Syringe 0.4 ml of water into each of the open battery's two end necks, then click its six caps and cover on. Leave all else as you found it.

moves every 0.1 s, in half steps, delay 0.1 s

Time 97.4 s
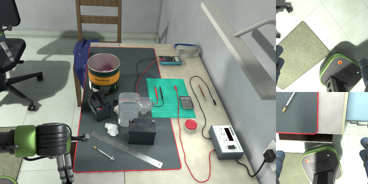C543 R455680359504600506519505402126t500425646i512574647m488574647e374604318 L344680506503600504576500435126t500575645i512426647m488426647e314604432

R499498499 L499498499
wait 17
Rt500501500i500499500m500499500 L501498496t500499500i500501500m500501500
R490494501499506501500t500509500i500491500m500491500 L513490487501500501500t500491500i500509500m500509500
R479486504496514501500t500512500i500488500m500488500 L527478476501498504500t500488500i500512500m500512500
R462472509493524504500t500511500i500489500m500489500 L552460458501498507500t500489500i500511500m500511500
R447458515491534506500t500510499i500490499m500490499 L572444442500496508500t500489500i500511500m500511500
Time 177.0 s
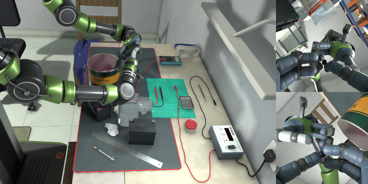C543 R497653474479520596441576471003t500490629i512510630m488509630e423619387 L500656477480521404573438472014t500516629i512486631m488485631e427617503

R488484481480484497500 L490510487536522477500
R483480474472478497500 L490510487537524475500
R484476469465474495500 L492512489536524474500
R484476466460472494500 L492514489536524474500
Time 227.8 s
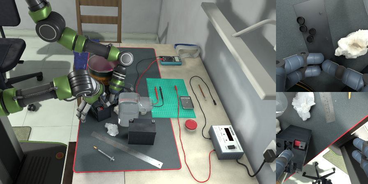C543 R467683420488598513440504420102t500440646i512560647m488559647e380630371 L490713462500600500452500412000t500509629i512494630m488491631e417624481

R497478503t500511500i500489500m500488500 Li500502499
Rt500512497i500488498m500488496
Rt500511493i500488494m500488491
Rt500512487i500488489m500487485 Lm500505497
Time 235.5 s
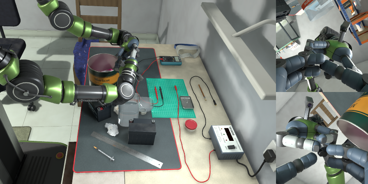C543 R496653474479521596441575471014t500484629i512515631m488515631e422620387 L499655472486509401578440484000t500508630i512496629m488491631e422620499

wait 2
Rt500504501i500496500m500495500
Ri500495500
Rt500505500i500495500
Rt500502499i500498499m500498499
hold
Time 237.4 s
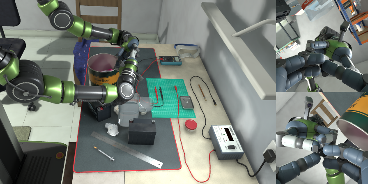C543 R496653474479521596441575471003t500489629i512510630m488508630e422620387 L499655472486509401578440484000t500509630i512495629m488491631e422620499

Lt500507500i500491501m500494500
Lm500496500
Li500494501
hold
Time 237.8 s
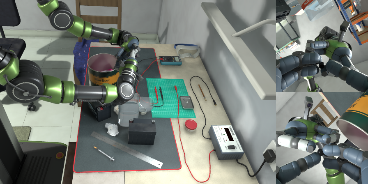C543 R496653474479521596441575471002t500490629i512510630m488508630e422620387 L499655472486509401578440484012t500515630i512487630m488485631e422620499

Lm500500499
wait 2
L497500503
L497500506
L500500511
L501500518
L504498527
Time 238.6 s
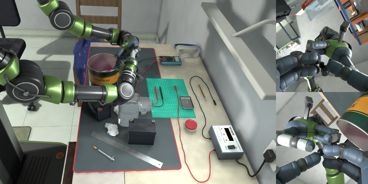C543 R496653474479521596441575471002t500490629i512510630m488508630e422620387 L499655473486509401578440484014t500516630i512485631m488485630e423620500

L502498534
L504498533
hold
hold
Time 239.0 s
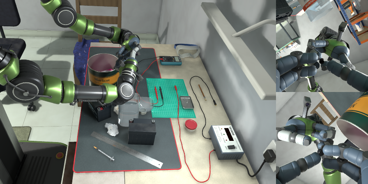C543 R496653474479521596441575471002t500490629i512510630m488508630e422620387 L500655477486509401578440484014t500516630i512485631m488485630e426618503

hold
hold
L496498501
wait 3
L496498501
hold
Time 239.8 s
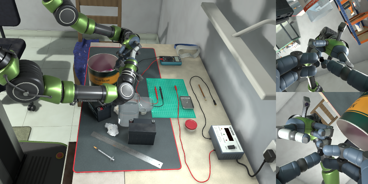C543 R496653474479521596441575471002t500490629i512510630m488508630e422620387 L500655478486509401578440484014t500516630i512485631m488485630e427617504

hold
R493504501494496497500 L496504496503504497500
R486508500490492496500 L496510493510508493500
R476516498482486490500 L496520484520512489500
R468524495476480487500 L498528477529516483500
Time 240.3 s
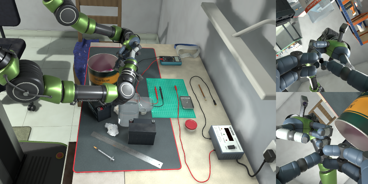C543 R495654474477524594443575467002t500490629i512510630m488508630e423620387 L500656478484512402577439480014t500516630i512485631m488485630e427616504

R459528492469476483500 L499534473536518479500
R458532488466474480500 L499538473539520477500
R456534487464474480500 L499540473539522474500
R459536484464476480500 L498540475539524474500
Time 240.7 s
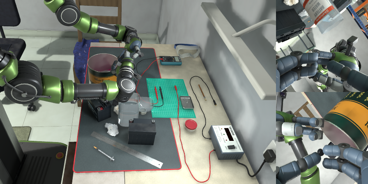C543 R489659472469541586455573449002t500490629i512510630m488508630e421620386 L500662473477532408567437461014t500516630i512485631m488485630e430616502

R461536482461476480500 L499538476537526472500
R464536480461478480500 L498538477536526474500
R466536477459480478500 L499538479534528472500
R469536474459482478500 L500538480534528472500
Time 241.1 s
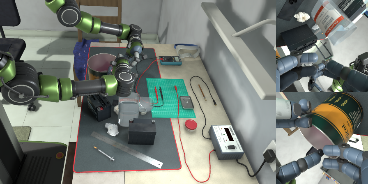C543 R483665468465561571471565430002t500490629i512510630m488508630e419621386 L500669470471553420551438440014t500516630i512485631m488485630e432615499

R472534471459482478500 L502536482533528471500
R474534470458484480500 L502534484533528471500
R476532467457486478500 L502532484530530471500
R478532466457488478500 L502532487530532471500
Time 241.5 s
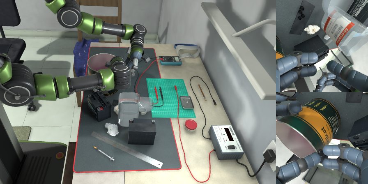C543 R479671463467579552485550415002t500490629i512510630m488508630e416623386 L501676467470571437531445423014t500516630i512485631m488485630e433615496

R481530463458490477500 L503530489527532471500
R482528462458492477500 L504530487527532471500
R485524459457494475500 L506528489527534471500
R487522457457496475500 L506528489527534471500
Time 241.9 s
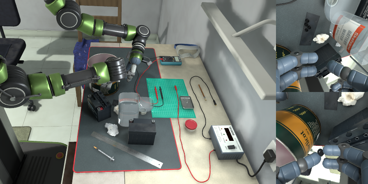C543 R477677456476592531495530405002t500490629i512510630m488508630e411625385 L502681465472584454509455411014t500516630i512485631m488485630e434615492

R489520457457498475500 L506526489526534472500
R491518456458500474500 L507526490526536472500
R492516457458502474500t500501500i500497499 L507524490525536471500
R494518459461504474500 L509522489523536472500
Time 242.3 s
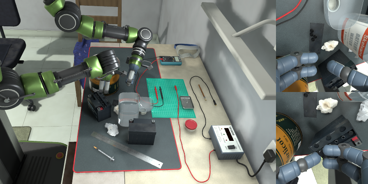C543 R476680449489599508499508400002t500490629i512510630m488508630e406626385 L504686464479594472485469406014t500516630i512485631m488485630e434615488

R495526466468504478500 L510520490523538472500
R496538473478504485500 L510520490523538475500
R497548483486502491500t500501500i500498499 L510520490523538475500
R497552491i500499499 L510526490522538476500
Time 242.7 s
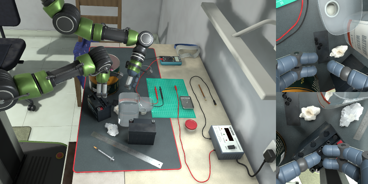C543 R476685443500600492496492400002t500489629i512509630m488508630e402627384 L506690462489599488462484409014t500516630i512485631m488485630e434616484

R499538499 L509544492519532479500
L506564494513524485500
Ri500499500 L503572497507514490500
R497502503t500500499 L500566500
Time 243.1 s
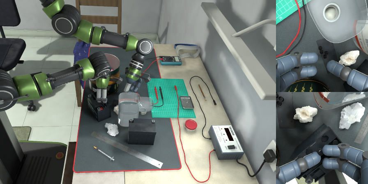C543 R476690442501599490496490401002t500489630i512510630m488508630e401627384 L508697461498600498446498416014t500516630i512485631m488485630e434615480

L499546501
hold
Rt500501500 L496508501
Rt500502499
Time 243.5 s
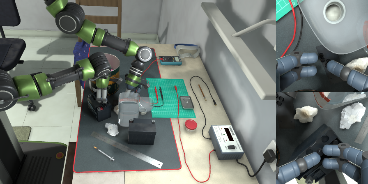C543 R476691442501599490496490401003t500489629i512510631m488508630e401628384 L508705461499600499445499417014t500516630i512485631m488485630e439612480

Ri500498499
hold
Rt500501500
hold
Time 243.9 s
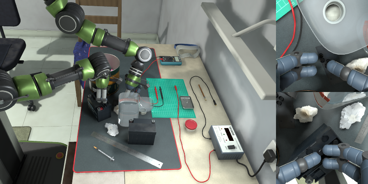C543 R476691442501599490496490401002t500490629i512510631m488508630e401628384 L508705461500600499445499417014t500516630i512485631m488485630e439612480

R500500503
hold
Ri500499499
hold
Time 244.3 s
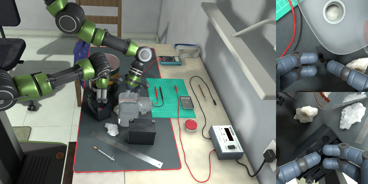C543 R476691442501599490496490401002t500489629i512510631m488508630e401627384 L508705461500600499445499417014t500516630i512485631m488485630e439612480

hold
R499506501501500499500 L497504503
R497512500 L497512503
R497516500i500499500 L497518503501500499500
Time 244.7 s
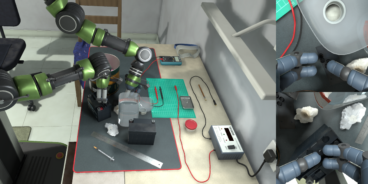C543 R476691442501599490496490401002t500489629i512510630m488508630e401627384 L508705461500600499445499417014t500516630i512485631m488485630e439612480

R497512500t500500499 L497522503
R497508500t500500499 L497522503
Rt500500501 L499520504
Rt500501500i500498499
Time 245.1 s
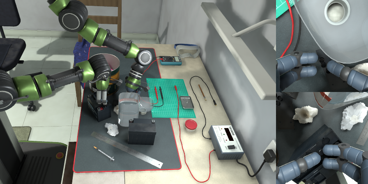C543 R476693442502600490496490401003t500489629i512510631m488508630e401628384 L509709461500600500445500417014t500516630i512485631m488485630e442610479

L494504503
Rt500502499
hold
hold
